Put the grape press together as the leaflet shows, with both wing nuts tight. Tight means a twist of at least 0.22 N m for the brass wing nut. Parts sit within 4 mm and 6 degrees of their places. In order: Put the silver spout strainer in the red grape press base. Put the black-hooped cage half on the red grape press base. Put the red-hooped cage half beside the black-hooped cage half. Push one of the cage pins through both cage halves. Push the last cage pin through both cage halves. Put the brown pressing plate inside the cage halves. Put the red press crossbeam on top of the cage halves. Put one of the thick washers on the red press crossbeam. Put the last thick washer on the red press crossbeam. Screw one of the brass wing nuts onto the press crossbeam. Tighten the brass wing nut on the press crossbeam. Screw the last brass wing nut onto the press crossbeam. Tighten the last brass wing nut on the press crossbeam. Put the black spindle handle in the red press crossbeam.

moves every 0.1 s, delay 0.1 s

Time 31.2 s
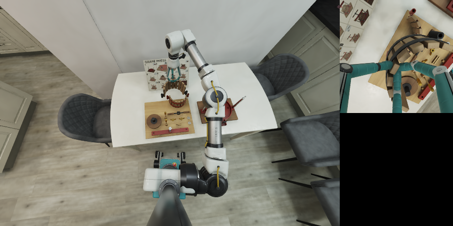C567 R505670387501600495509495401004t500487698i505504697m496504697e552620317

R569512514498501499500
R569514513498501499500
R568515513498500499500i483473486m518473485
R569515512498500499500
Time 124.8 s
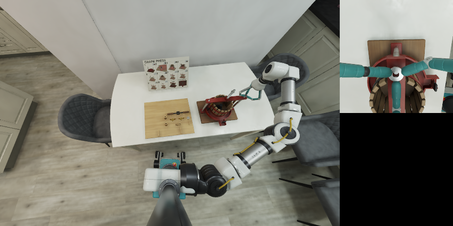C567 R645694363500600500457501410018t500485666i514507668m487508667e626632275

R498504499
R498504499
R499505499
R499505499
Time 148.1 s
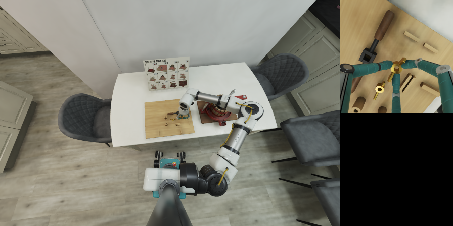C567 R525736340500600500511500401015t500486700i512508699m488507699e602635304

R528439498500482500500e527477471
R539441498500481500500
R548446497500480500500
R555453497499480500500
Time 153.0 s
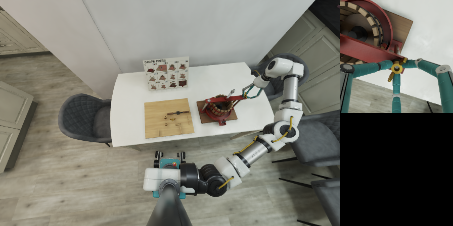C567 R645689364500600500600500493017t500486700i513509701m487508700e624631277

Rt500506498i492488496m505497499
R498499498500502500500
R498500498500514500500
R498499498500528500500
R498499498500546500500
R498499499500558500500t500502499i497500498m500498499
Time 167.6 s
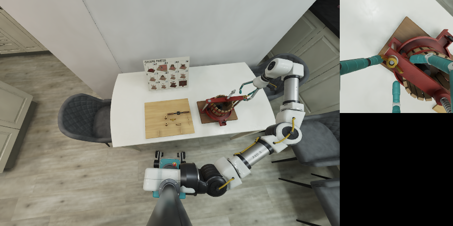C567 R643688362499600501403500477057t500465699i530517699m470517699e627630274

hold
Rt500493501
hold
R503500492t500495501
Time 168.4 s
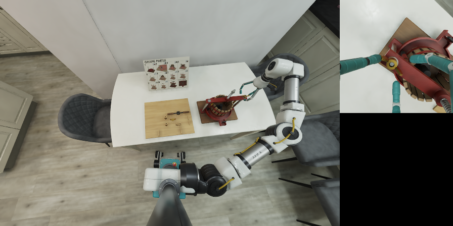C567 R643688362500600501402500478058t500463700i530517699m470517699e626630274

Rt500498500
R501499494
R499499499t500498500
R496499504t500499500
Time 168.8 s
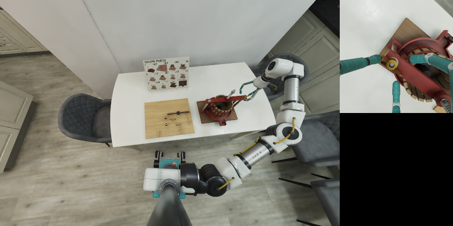C567 R643688362500600501402500478058t500463700i530517699m470517699e626630274

R494498508
R491495511
R491489510t500502500
R493485507t500503500
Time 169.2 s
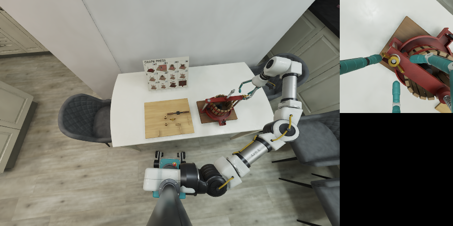C567 R642687366500600500402500480058t500463700i530517699m470517699e623629278

R496486504
hold
hold
hold
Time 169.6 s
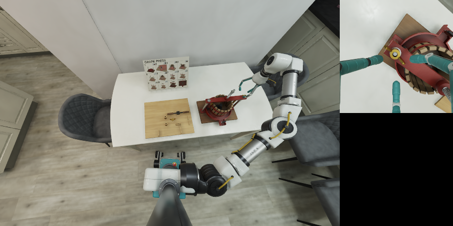C567 R641684367500600500402500480056t500465700i530517699m470517699e621628281

R498498498
hold
R498497498t500503500i498499500m502499500
R498492498t500506500i493496500m507496500
R498484498i491495500m504498500
R496470498500498500500t500506500i496498500m504498500
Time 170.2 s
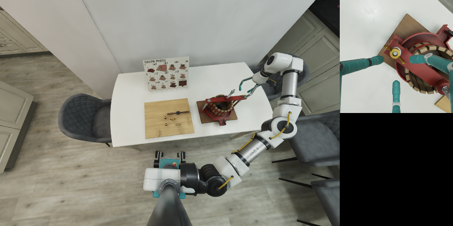C567 R641684367500600500402500480051t500468700i528516699m473516699e621627281

R492456497500496500500t500501500m501500500
R483445495500492500500t500509498i491495498m511494498
R471441492500488500500t500502500i498499500m501499500
R458446489500485500500t500506499i494497499m505497499e490474497
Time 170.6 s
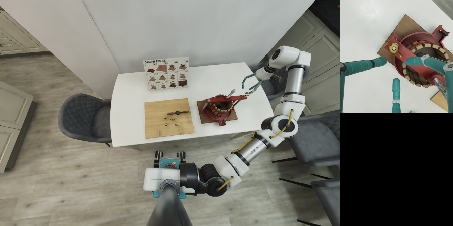C567 R639672367500600500403500476038t500474699i522513699m478513699e618622282

R448454486500484500500t500498501i503502501m497501501e495477492
R439466484500484500500m499501501e500484489
R434476482500484500500
R430487481500483500500
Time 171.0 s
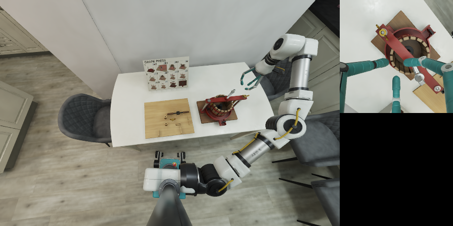C567 R627658364500600500407500462032t500477699i519511699m480511699e616614279

R429494481499483500500
R428500482499483500500
R428505482499484501500
R428509482500484501500
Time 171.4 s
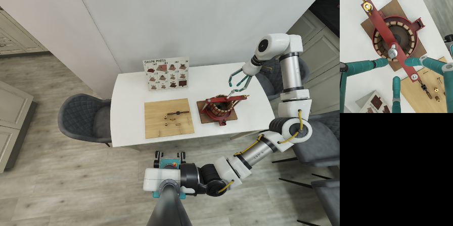C567 R605654360501600500416501446035t500476700i521512699m479512700e617613276

R429512481500483501500e498502505
R429514481500483501500e495499507
R429516482499483501500
R430518482499484501500
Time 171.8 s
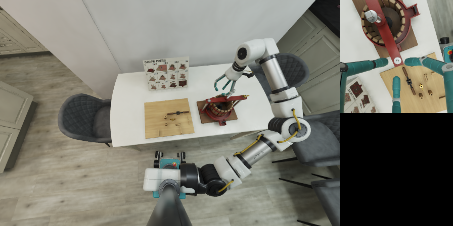C567 R580658354501600500429501430035t500476700i521512699m479512700e617613278

R431521482499484501500
R432523483500484501500
R433526483500483501500
R434529483500483501500
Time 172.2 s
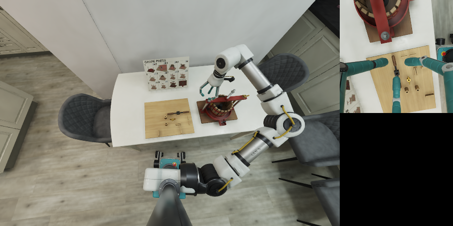C567 R561664350501600500441500420035t500476700i521512699m479512700e613613283

R436532484500483501500e481504522
R438535484500483501500e480504522
R440538484500483501500
R442542485500484501500
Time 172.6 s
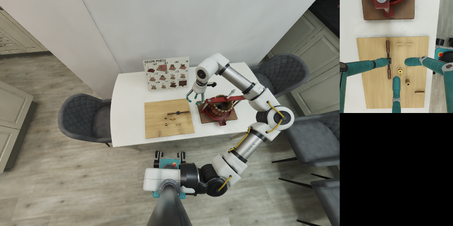C567 R538674345500600500459500409035t500476700i521512699m479512700e607613290

R445546486500484501500
R449551487500484500500
R454555488500483500500
R459559489500483501500
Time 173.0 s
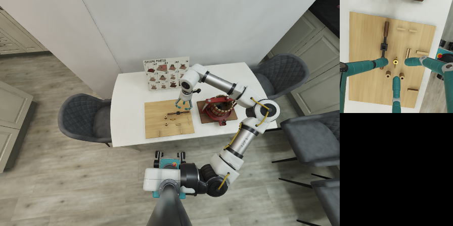C567 R523687342500600500473500404035t500476700i521512699m479512700e599617299

R465562490500483501500e479527523
R471565491500483501500e483529520
R477566493500484500500
R483565494500486500500
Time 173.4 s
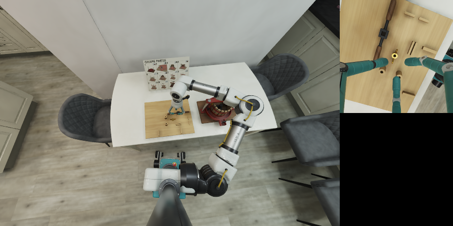C567 R509709339500600499494499400035t500476700i521512699m479512700e591624308

R489560496501488501500
R494547497501492501500
R496533498
R497519499
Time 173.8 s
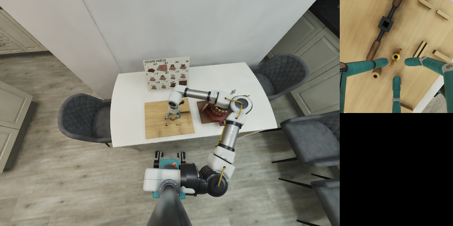C567 R505728337500600499508499400035t500476700i521512699m479512700e588634312

hold
hold
hold
hold
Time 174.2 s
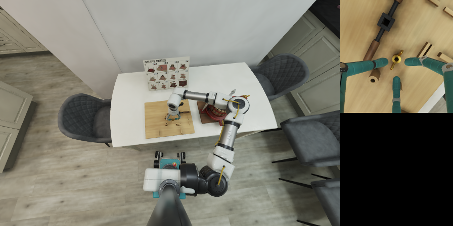C567 R505733337500600500510500400035t500476700i521512699m479512700e587636313

hold
hold
R500499499
hold
R500499500
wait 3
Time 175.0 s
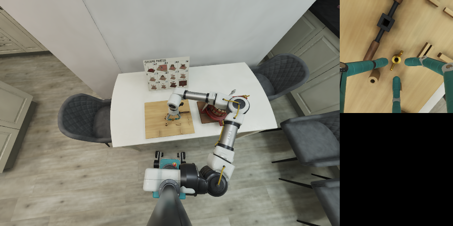C567 R505733337500600500510500400035t500476700i521512699m479512700e587636313

R499505499
R499512499
R499523499
R499529499
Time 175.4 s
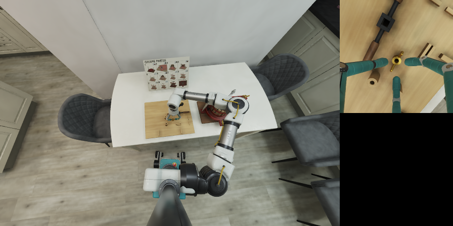C567 R505735337500600500510500400035t500476700i521512699m479512700e587637313

R500528499e497513503
R499523499
R499513499
hold
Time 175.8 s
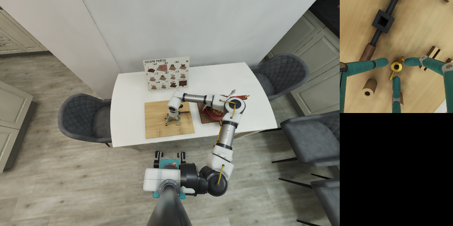C567 R505744337500600500510500400035t500476700i521512699m479512700e586641314

R499502499
hold
hold
hold
Rt500511500i491494500m509494500
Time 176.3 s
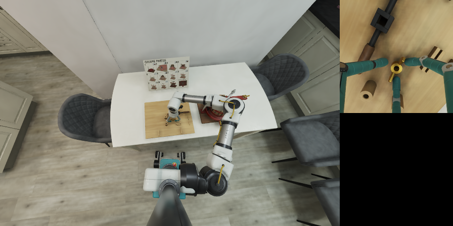C567 R505745337500600500510500400035t500476700i521512699m479512700e585642314

hold
hold
Rt500504499i496498500m504498499
Rt500506499i495497500m505497499
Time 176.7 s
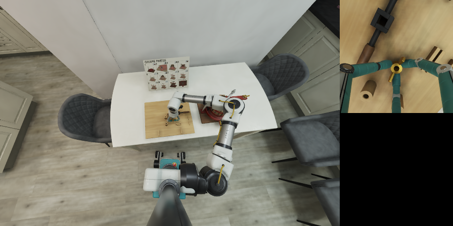C567 R505745337500600500510500400018t500485700i514508700m487508700e585642314

Rt500508498i493496499m506496498
Rt500509498i491494498m507495498
Rt500510497i490493497m507494498
Ri489491496m508493497
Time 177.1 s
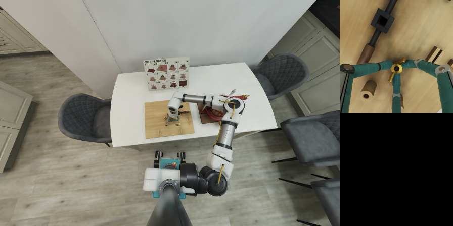C567 R505745337500600500510500400016t500486700i513508701m488508700e585642314

Rt500511496i488490494
hold
hold
hold
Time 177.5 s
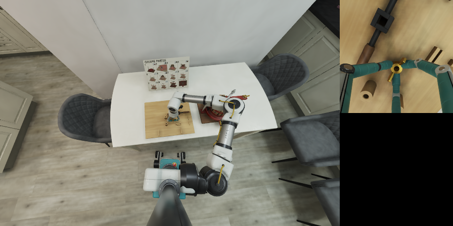C567 R505745337500600500510500400015t500486700i512508700m488507700e585642314

R499493499
R499488499
R499482499
R500482499
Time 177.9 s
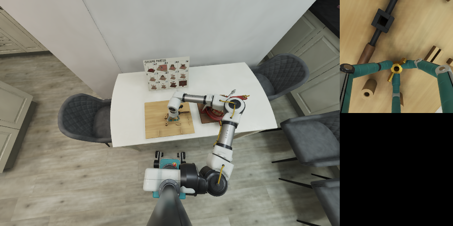C567 R505743337500600500510500400015t500486700i512508700m488507700e586642314

R500486499
R499491499
hold
hold
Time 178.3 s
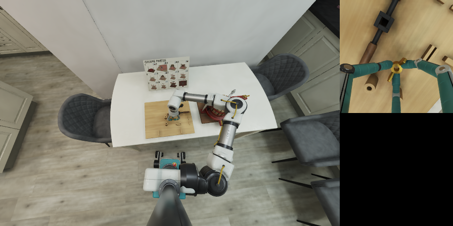C567 R505739337500600500510500400015t500486700i512508700m488507700e586639314

hold
hold
R500493499
R500485500500498500500
R502470500500493500500
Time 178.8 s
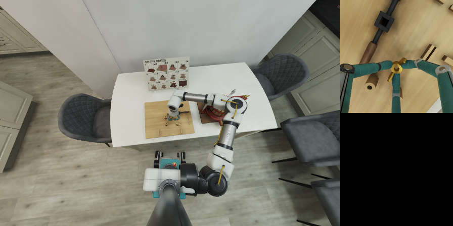C567 R505738337500600500510500400015t500486700i512508700m488507700e586639313

R504457501500486500500
R508444502500479499500
R513437503500474499500
R520434505500472499500
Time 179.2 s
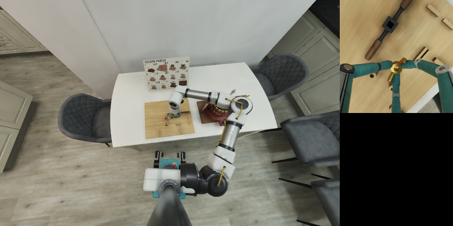C567 R506728338500600500522500402015t500486700i512508700m488507700e589634311

R527435507500471500500e526476479
R536439509500470500500
R543444511500470500500
R549452513500470500500
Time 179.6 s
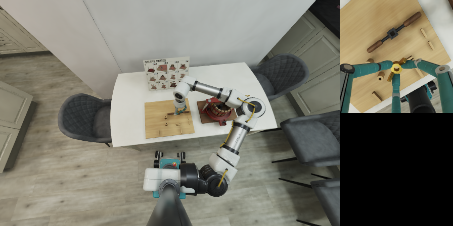C567 R516706341500600500554500416015t500486700i512508700m488506700e596627305

R555458515500470499500
R559465516500470499500
R562471516500470499500
R564477517500471499500e529504474
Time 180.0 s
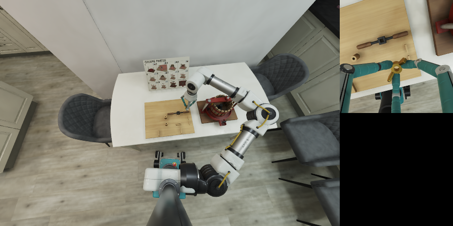C567 R534693345500600500579500438015t500486700i512508700m488506700e606625297

R565479518500471499500e528503473
R566482518500470499500
R566484518500470499500
R563488517500472500500
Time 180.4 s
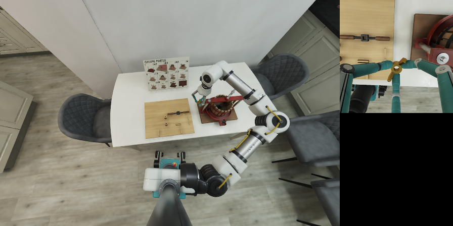C567 R555686351500600500594500466015t500486700i512508700m488506700e615626288

R557492515500476500500
R544498511500483499500
R530502507500490499500
R515503504
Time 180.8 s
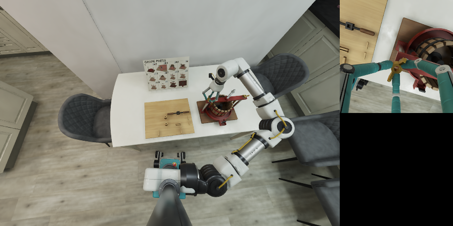C567 R572685356499600500600501491015t500486700i512508700m488506700e620629283

hold
hold
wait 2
R499501499
R499503499
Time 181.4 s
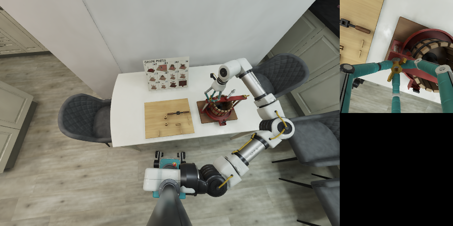C567 R575686356500600500600500493015t500486700i512508700m488506700e621629282

R499504499
R499504499
R499503499
R499503498
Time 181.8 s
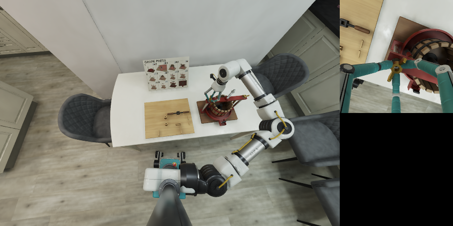C567 R575687356500600500600500493015t500486700i512508700m488506700e621630282

R499503498
hold
R499502499
Rt500501500i499498500m501501500
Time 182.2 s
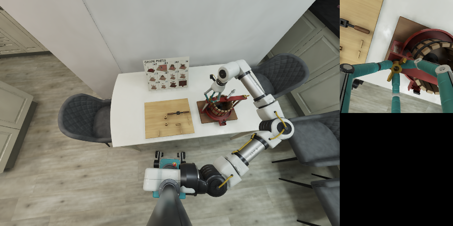C567 R575688356500600500600500493015t500486700i512508700m488506700e621631282

Rt500502499i499497499m502502499
Rt500504499i498496499
Rt500507498i497494498m504502498
Rt500509498i496493498m505501498
R499499499501502500500t500510497i495492497m505499498
R499499499501513500500
